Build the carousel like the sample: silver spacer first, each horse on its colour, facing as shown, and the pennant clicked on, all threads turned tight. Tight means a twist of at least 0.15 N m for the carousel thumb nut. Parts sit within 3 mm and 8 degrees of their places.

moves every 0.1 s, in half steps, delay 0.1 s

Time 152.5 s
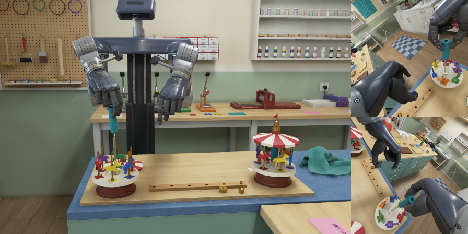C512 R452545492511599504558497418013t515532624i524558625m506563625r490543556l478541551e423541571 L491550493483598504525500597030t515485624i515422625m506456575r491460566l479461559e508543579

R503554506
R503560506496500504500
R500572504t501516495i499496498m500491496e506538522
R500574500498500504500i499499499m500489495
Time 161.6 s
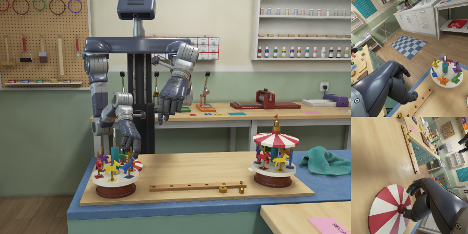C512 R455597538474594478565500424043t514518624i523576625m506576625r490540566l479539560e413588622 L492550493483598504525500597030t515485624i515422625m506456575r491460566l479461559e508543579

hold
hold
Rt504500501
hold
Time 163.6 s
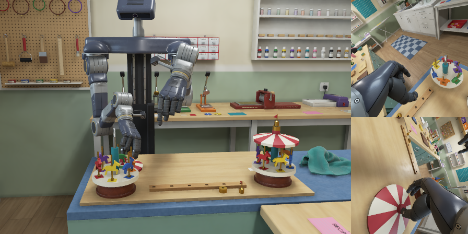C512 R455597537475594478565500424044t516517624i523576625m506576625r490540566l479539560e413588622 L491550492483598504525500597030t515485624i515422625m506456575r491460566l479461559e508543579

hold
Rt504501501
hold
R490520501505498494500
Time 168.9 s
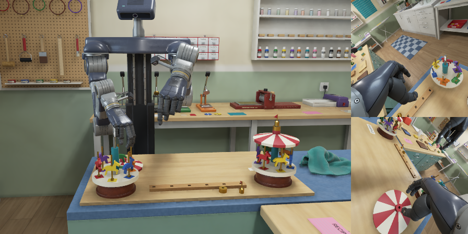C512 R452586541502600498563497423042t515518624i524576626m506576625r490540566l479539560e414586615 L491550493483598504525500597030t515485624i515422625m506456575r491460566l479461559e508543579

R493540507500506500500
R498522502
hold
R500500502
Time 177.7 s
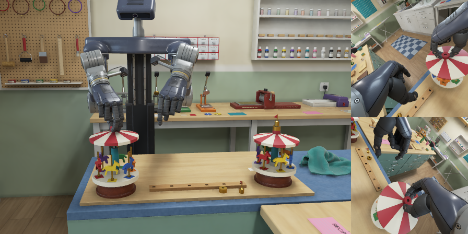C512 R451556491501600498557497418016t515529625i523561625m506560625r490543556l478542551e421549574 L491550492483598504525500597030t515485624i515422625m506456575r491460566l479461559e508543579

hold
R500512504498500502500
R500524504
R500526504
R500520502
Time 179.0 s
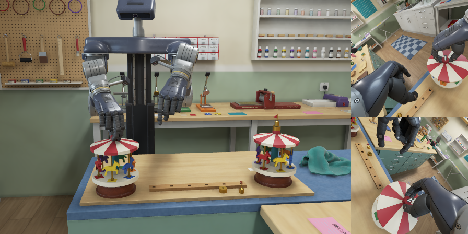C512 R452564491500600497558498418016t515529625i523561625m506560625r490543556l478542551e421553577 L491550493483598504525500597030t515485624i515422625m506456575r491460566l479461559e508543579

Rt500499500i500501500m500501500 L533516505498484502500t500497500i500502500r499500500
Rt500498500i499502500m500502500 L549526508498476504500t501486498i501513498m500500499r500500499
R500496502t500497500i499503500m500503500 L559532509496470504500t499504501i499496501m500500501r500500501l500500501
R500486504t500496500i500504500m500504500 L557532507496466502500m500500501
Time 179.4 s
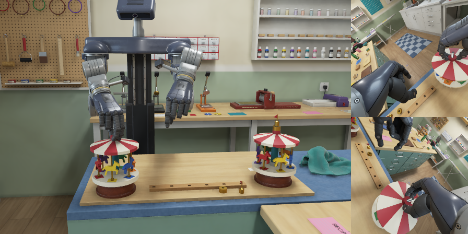C512 R451564491500600497558498418020t515526625i524563625m506561626r490543556l478542551e421553577 L498553493481598501514501599017t515476624i516430624m506456574r490460566l479461559e510548581

R498474504500498500500t500492500i500509500m500511500r500499502l501498502 L547528506496466502500i499493501
R497464506500496500500t500495500r500498506l500499503 L533522505496466502500t500503500
R495456506500494498500r500499504l500498506 L520516504496464504500
R493442509502492498500t500500499 L514514503494464505500
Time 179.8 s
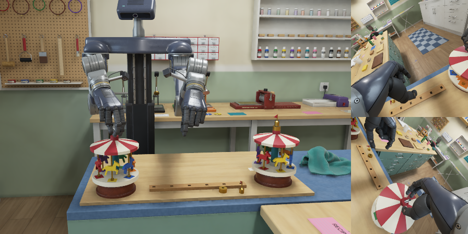C512 R451559492500600497559498419036t515520625i523571625m506571626r490542559l479540553e421551575 L509560494479598493488504599024t514480625i515426625m506456574r490460567l478461560e511557586

R487434511502488500500r500500502l500500503 L516514503494464503500
R477444512502484500500t500501500l501500502 L516514505496466502500
R465464509504482498500r500500502 L516514505496466504500
R446486507504478498500r500500502 L514514503496464504500
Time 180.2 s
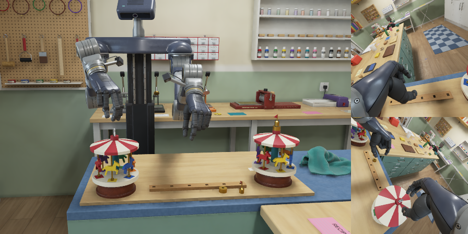C512 R449546493500600498566498425038t515520624i523573625m506573626r490541562l478539558e419543571 L512563494479596484462507592024t515480624i515426625m506456574r490460567l478461560e509562590

R430500504506472497500r500500502l500500501 L514514501496464502500
R418508503506468497500 L514514503496466502500
R412510504506466495500r500499501 L516514503496466504500
R418520505506468495500r500499501 L516514503496466504500
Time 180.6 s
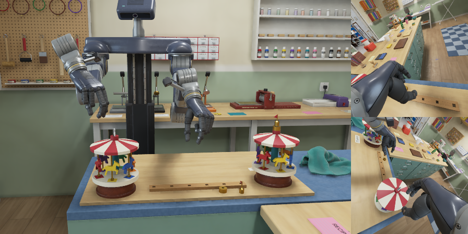C512 R434545494502600503580500439037t515521625i523573625m506573626r490541565l479539559e411539568 L516567493482595476438508578024t515480624i515426625m506456574r490460567l478461560e507564592

R430528504506470497500r500499501 L516516505496464502500
R450528502504478500500 L516516505496464502500
R468522503502486500500 L516514503496464504500
R486512503500492500500 L516514503496466504500
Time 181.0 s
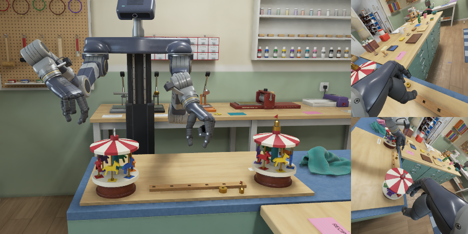C512 R419551494504600507591500458037t515521625i523573625m506573626r490540566l479539560e401533566 L520570493487594469419508559024t515480624i515426625m506456574r490460567l478461560e505566593

L518516502496466504500
L520518502496464504500
L522524500496464504500
L530540495496466502500
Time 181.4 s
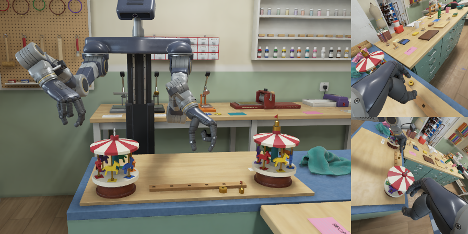C512 R417553494504600508592500462037t515521625i523573625m506573626r490540566l479539560e399532566 L524574493493593463406506535024t515480624i515426625m506456574r490460567l478461560e503564592

L539554493496466502500
L547568492496464504500
L547572490494466505500
L541564490494472503500
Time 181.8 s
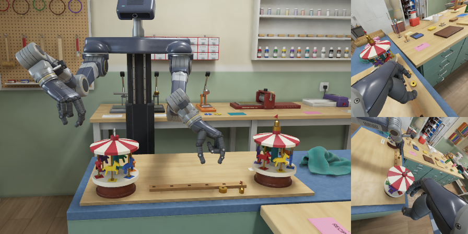C512 R417553494503600508592500461037t515521625i523573625m506573626r490540566l479539560e400532566 L532586491500592460400504508024t515480624i515426625m506456574r490460567l478461560e504562590

L534554495496478502500
L520544498498486502500
L510534501
L502518502
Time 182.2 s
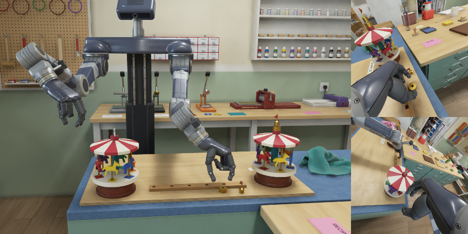C512 R417553494503600508592500461037t515521625i523573625m506573626r490540566l479539560e400533566 L540599489506591458400502491024t515480624i515426625m506456574r490460567l478461560e506558587

L500504504500500500500
hold
hold
R500498504
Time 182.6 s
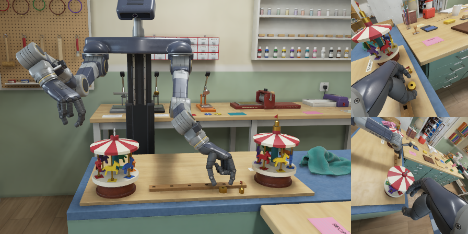C512 R417553494503600508592500461037t515521625i523573625m506573626r490540566l479539560e400533566 L540601488506591458400502491024t515480624i515426625m506456574r490460567l478461560e507558587

hold
hold
R501498506
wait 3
L503510506
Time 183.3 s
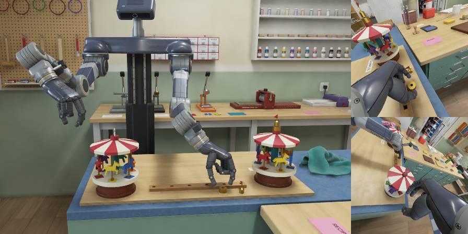C512 R417553495503600508592500461037t515521625i523573625m506573626r490540566l479539560e400533566 L540601488506591458400502491024t515480624i515426625m506456574r490460567l478461560e507558587

L505522508
L505524506
L502518504
L500510504
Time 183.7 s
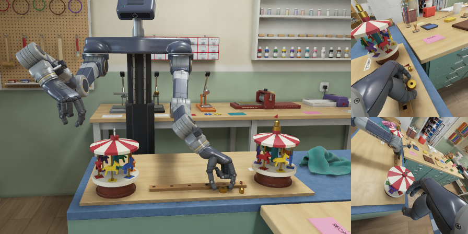C512 R417553494503600508592500461037t515521625i523573625m506573626r490540566l479539560e400533566 L541606489506591458400502491024t515480624i515426625m506456574r490460567l478461560e507559587

hold
hold
hold
Lt500495500i500504500
hold
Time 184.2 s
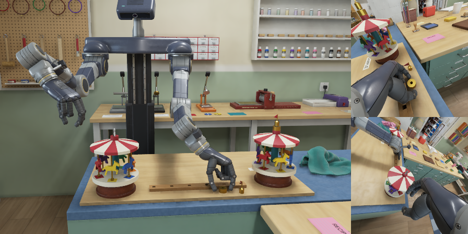C512 R417553495503600508592500461037t515521625i523573625m506573626r490540566l479539560e400533566 L540607489506591458400502491023t515480624i515426625m506456574r490460567l478461560e507558587

Lt500495500i500504500
Lt500496500i500504500
Lt499496500i500504500
Lt499496500i500505500
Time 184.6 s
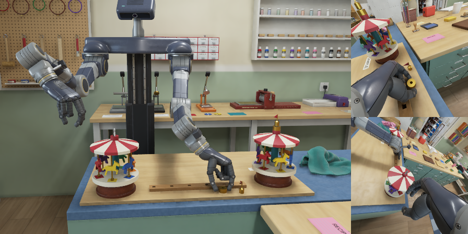C512 R417553495503600508592500461037t515521625i523573625m506573626r490540566l479539560e400533566 L540607489506591458400502491016t516475624i515431625m506456574r490460567l478461560e507558587

Lt499495500i500505500
Lt499495500i500505500
Lt499497499i500502499r500500499
Lt500493498i501506498m500500498r500500498l501500498
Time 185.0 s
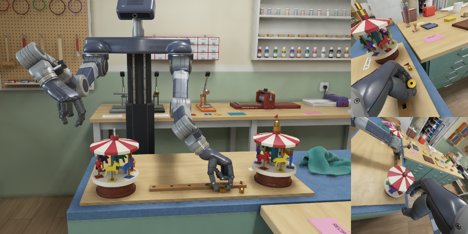C512 R417553495503600508592500461037t515521625i523573625m506573626r490540566l479539560e400533566 L540607489506591458400502491013t516474625i515435626m506456574r490460567l478461560e507558587

Lt500489497i501510497m500500497r500500497
Lm500500497r500500497l501500497
Lm500500497r500500497
Lm500500497r500500497l500500498
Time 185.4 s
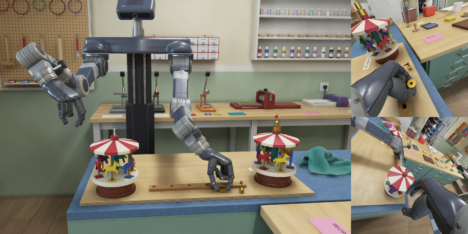C512 R417553495503600508592500461037t515521625i523573625m506573626r490540566l479539560e400533566 L540607489506591458400502491012t516473624i515436625m506456571r490460563l479460557e507558587

Lm500500497r500500497l500500498
Lm500500497r500500497l500500498
hold
Lm500500497r500499497l500499498
hold
L500494504m500500497l500499498
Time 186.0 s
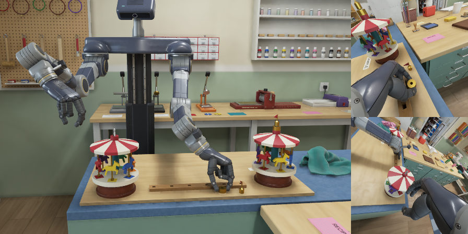C512 R417553495503600508592500461037t515521625i523573625m506573626r490540566l479539560e400533566 L540607489506591458400502491012t516473624i515436625m507456566r491460558l479460553e507558587

L500486504
L500472502t500493499i501506499m500499498r499499499l500499498
L498460502500502498500t501495499i501504499m500499500r499498500l500499500
L494448501500510498500m500500502r500499501l500500501
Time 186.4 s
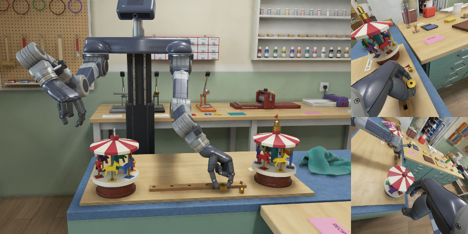C512 R417553494503600508592500461037t515521625i523573625m506573626r490540566l479539560e400533566 L541603489506591458400502491012t515472624i515435625m507455563r490459557l478459551e507559588

L490440501500518500500t501496499m500501503r500500502l501501502
L484432501500526500500t501495499i500506499
L474424500500532500500t501493499
L460424501500534500500t502492498i501508498m500499500
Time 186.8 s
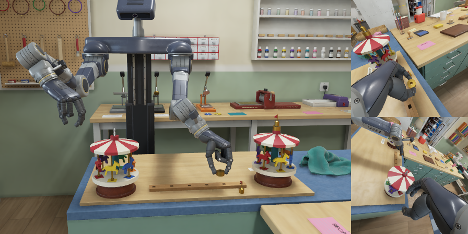C512 R417553494503600508592500461037t515521625i523573625m506573626r490540566l479539560e400533566 L537589489500591458400503507012t515473624i515435625m507456566r490458559l479459553e506561589

L446434503500536500500t502491498i502509498m500499498r500499499l500499499
L434446502500538500500i502510497r500499498l500499498
L424454503498538502500t501491498i501510497m500500498
L420458503500536502500r500499498
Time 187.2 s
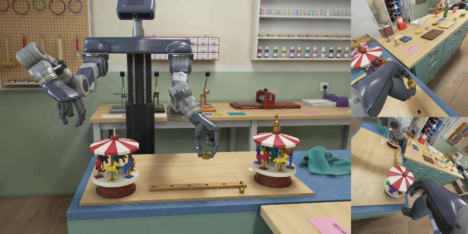C512 R417553495503600508592500461037t515521625i523573625m506573626r490540566l479539560e400533566 L524576488488591460406503534011t515472624i516436625m507455564r490458557l478458552e504563591

L420458503500536500500
L422458503500538500500
L420458503500538500500
L420456501498536500500
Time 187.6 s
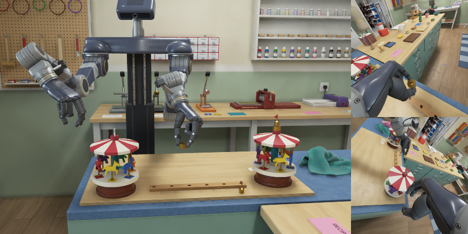C512 R417553494503600508592500461037t515521625i523573625m506573626r490540566l479539560e400533566 L506567489477591465419503559011t515472624i515436625m507456563r490457556l478458551e500563591

L420456501498536502500
L422460503500536502500
L420458503500536500500
L420458503500538500500
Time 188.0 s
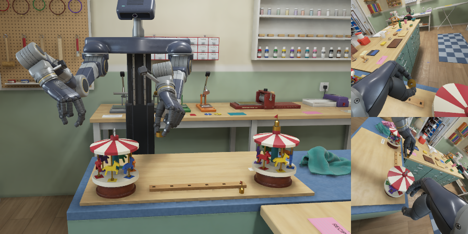C512 R417553494503600508592500461037t515521625i523573625m506573626r490540566l479539560e400533566 L490559489469590471436503577011t515472624i515436625m507456563r490457556l478458551e496559589

L422458503500538500500
L422462503500536500500
L422468505500536502500
L424476509500536502500
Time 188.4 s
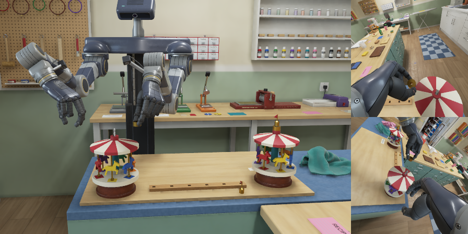C512 R417553494503600508592500461037t515521625i523573625m506573626r490540566l479539560e400533566 L469550489462591482463503593011t515472624i515436625m507456563r490457556l478458551e492552586

L433486512498534500500
L445494511498528500500t501493498i501506498
L459498510500520502500t501496499i500504499m500500501r500501501l500500501
L474506506500512502500m500500502r500501502l500501502
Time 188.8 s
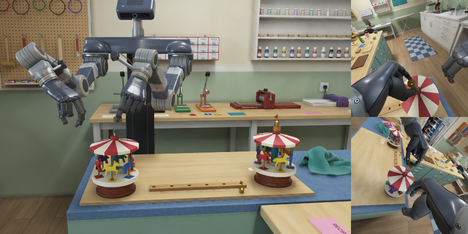C512 R417553494503600508592500461037t515521625i523573625m506573626r490540566l479539560e400533566 L455548491459591491486503599012t515472624i515435625m507456563r490457556l478458551e489548584

L488520505500506500500m500500503r500501503
L496522504500504500500i501505499l501501502
hold
hold
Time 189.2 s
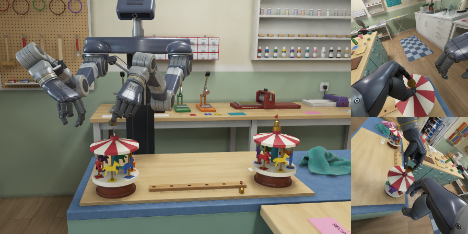C512 R417553494503600508592500461037t515521625i523573625m506573626r490540566l479539560e400533566 L452551492458591494491503600012t516472624i515435625m507456566r490458559l479460554e488549585

hold
hold
Lm500500501r500500501
L506498503
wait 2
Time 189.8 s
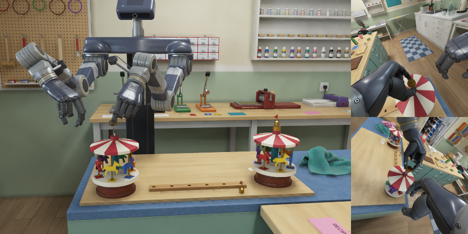C512 R417553494503600508592500461037t515521625i523573625m506573626r490540566l479539560e400533566 L452551492458591494491503600012t516472624i515435625m507456567r490458560l479460554e488549585

hold
L502500504
L504504504498500502500
L506508503
L506510501498500502500
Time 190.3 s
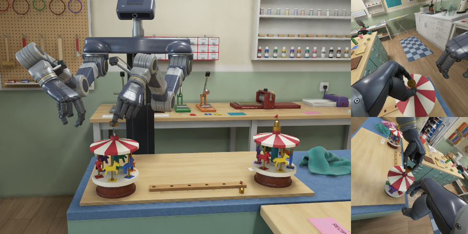C512 R417553494503600508592500461037t515521625i523573625m506573626r490540566l479539560e400533566 L453552492457590493491503600012t516472624i515435625m507456567r490458560l479460554e489550585

L504508502
L502510504
L502510504
L500512504
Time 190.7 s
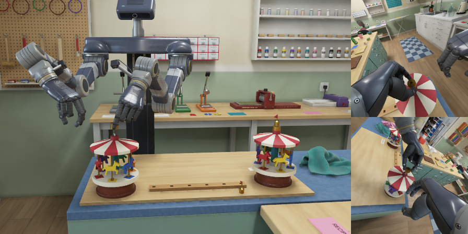C512 R417553494503600508592500461037t515521625i523573625m506573626r490540566l479539560e400533566 L453554492457590493491504600012t516472624i515435625m507456567r490458560l479460554e489552586

L502510504
L502510504
L502508502
L502508502
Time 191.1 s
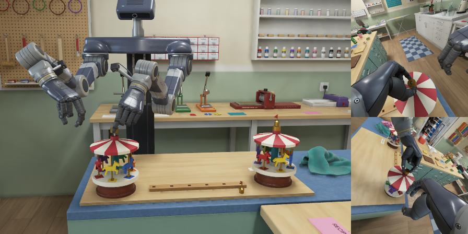C512 R417553494503600508592500461037t515521625i523573625m506573626r490540566l479539560e400533566 L453557492457590493491504600012t516472624i515435625m507456567r490458560l479460554e489553587

L502510504
L502508504
hold
hold
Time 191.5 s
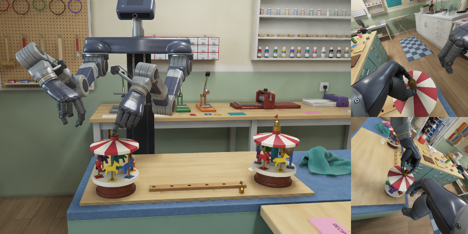C512 R417553494503600508592500461037t515521625i523573625m506573626r490540566l479539560e400533566 L453559492457590493491504600011t516472624i515435625m507456567r490458560l479460554e489554588

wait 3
Rt500496500i500505501m500496498
Rt499486501i497516502m499483487
Rt500476500i495526500m499473469
Rt500473498i494525497m500477461
Rt500481497i494516496m501489468
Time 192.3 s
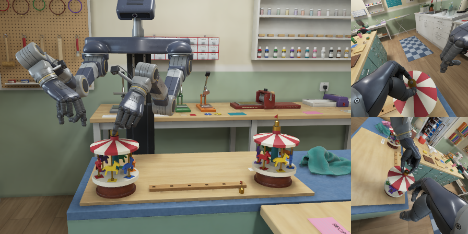C512 R417553494503600508592500461054t515502625i520595627m505549602r490540566l479539560e400533566 L453559492457590493491504600011t516472624i515435625m507456567r490458560l479460554e489554588

Rt500490498
Rm501499493
Rm500501495
Rm500501497
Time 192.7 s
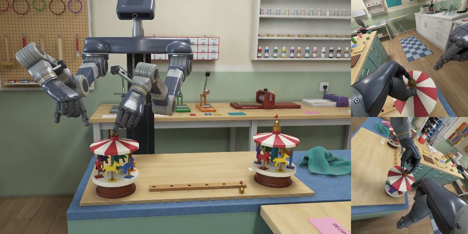C512 R417553494503600508592500461071t515488623i515606623m506543577r490540566l479539560e400533566 L453559492457590493491504600012t516472624i515435625m507456567r490458560l479460554e489554588

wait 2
Rt500505501i500496501 Lt500497500
Rt500515502i500484502 Lt500499500i500502500
Rt500516501i500482502 Lt500501500i500499500
Rt500513500i500486500 Lt500502500i500498500
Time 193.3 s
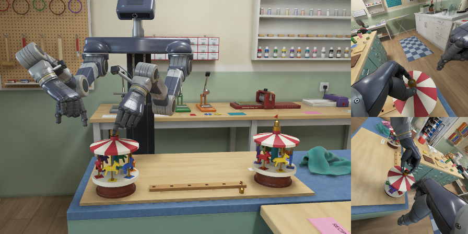C512 R417553494503600508592500461056t515498625i515595625m506544575r490540566l479539560e400533566 L453559492457590493491504600012t516472625i515434626m507456567r490458560l479460554e489554588

Rt500511500i500489500 Lt500503500i500497500
Rt500514500i500488500 Lt500504500i500496500
Rt500504500i500498500 Lt500509500i500491500m500500502r500500502l500500502
Rt501508499i501493499m500500498r500500499l500500499 Lt499516500i500484500m500501504l500501503
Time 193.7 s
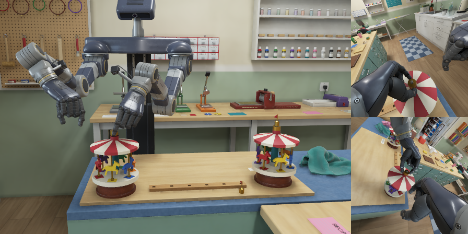C512 R417553494503600508592500461032t515514625i515579625m506544575r490540566l479539560e400533566 L453559492457590493491504600018t516476625i515430626m507456567r490458560l479460554e489554588

Rt500502500i500495500m500500499r500500501l501500500 Lt499516500i500484500m499501505l500502503
Rt500503500m500500501r500500501 Lm499500504r499500502l500501503
Rt500503500m500500501l500500501 Lm500500503
Rt500508499i501492499m500500499r500500499l500500499 Lr500500502
